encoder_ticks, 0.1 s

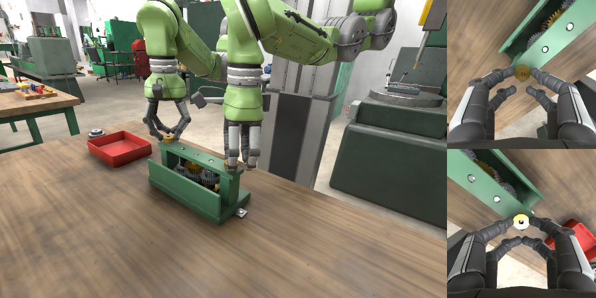R joints -11 1 36 81 106 164 165, 493 -116 962, 0 0 -100, 66 -75 0, 22, tips 18 -19 146, 18 19 146, -18 7 141, -18 -7 141. L joints -13 -17 85 33 135 126 -169, 500 104 963, 0 0 -100, -73 -68 0, 25, tips 18 22 147, 18 -19 146, -18 -16 146, -18 16 146. Torso joints 795. Base. Camera 832 311 1176, -72 -54 -44, -61 79 3
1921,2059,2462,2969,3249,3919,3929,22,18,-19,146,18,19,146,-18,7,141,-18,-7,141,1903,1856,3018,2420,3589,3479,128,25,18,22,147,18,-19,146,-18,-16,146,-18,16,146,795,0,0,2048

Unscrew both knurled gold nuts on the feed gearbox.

1926,2052,2487,2945,3266,3901,3834,7,18,-1,139,18,-7,135,-18,-5,136,-18,6,135,1899,1854,3007,2442,3579,3494,230,7,18,1,139,18,3,136,-18,6,136,-18,-6,136,795,0,0,2048
